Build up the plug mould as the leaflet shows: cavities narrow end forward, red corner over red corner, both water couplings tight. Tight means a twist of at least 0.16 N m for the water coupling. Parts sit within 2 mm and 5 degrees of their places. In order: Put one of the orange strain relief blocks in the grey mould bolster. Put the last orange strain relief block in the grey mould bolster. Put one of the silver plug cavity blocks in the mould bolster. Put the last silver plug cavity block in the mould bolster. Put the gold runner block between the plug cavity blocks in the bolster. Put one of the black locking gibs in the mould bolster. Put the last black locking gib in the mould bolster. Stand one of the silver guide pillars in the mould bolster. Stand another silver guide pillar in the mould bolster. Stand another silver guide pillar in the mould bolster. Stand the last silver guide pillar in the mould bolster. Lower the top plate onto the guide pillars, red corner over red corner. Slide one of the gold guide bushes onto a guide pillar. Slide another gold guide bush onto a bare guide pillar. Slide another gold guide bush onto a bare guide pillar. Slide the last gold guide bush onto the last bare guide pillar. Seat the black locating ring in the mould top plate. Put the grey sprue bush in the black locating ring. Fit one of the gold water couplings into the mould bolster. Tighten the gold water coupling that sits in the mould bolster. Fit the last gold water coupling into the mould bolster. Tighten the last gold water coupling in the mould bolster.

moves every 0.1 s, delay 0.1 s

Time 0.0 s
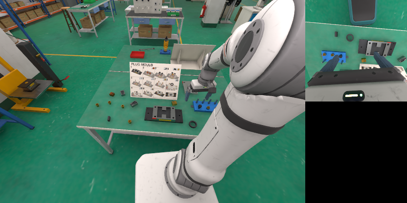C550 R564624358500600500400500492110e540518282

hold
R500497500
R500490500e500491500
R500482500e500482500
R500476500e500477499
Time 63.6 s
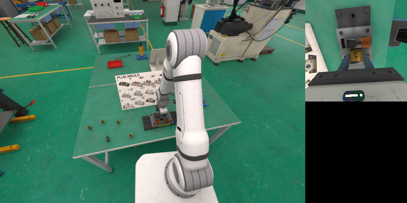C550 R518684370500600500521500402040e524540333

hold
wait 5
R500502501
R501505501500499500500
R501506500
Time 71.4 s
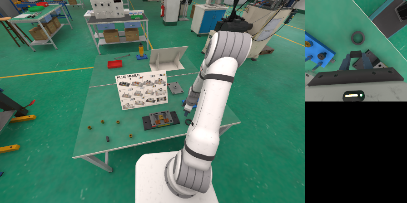C550 R564683374500600500443500418035e555542333

R447489512501533501500
R447490513501533501500
R448493512500532501500
R453497511500527501500
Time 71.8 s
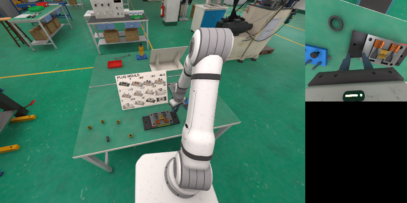C550 R542679379500600500412500453035e541539333

R459501509500521501500
R467507508500514501500
R475512506500508500500
R486513504
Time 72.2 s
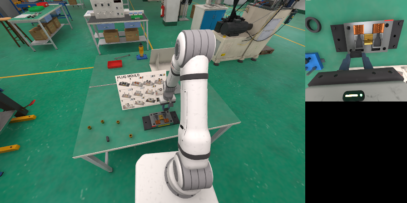C550 R526680383500600500402500478035e531541335

R494510501
R499505500
hold
hold
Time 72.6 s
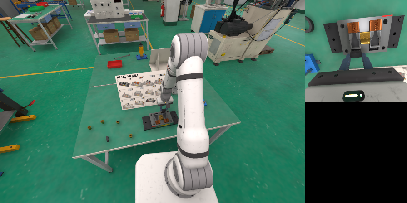C550 R523684383500600500402500480035e529544338

hold
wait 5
R500503499499500500500
R500507499
R500508500
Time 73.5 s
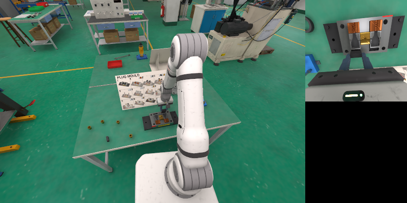C550 R524685383500600499402500480035e529544338

R500507500
R500508500
R500509500
R500510500
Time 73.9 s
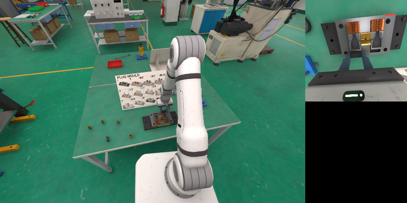C550 R524689383500600500402500480035e528547341

R500510500
R500509499
R500507500
hold
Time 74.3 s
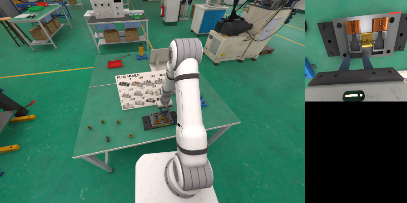C550 R524693383500600500402500480035e528550343

hold
hold
hold
R500501500500500500510
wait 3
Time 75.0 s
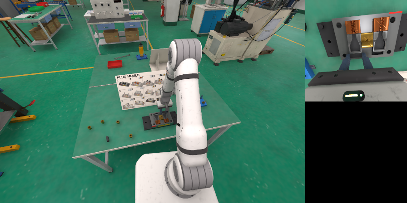C550 R524693383500600499402500480040e528550344

hold
hold
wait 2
R500492500
R498484499500500500507
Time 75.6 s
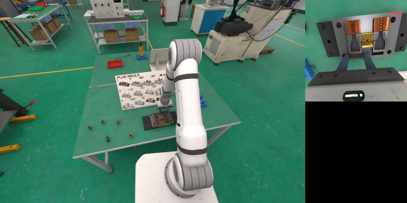C550 R524693383500600499402500480045e528550344

R491474495500502500500
R480470489500505500500
R466474482500510500500
R455483477500515500500
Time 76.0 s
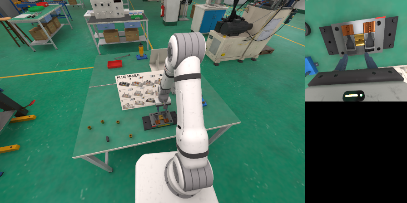C550 R518683381500600500401500484052e526544337

R450492474500518500500
R448496474500520501500
R448500473499522501500
R448502473499522501500
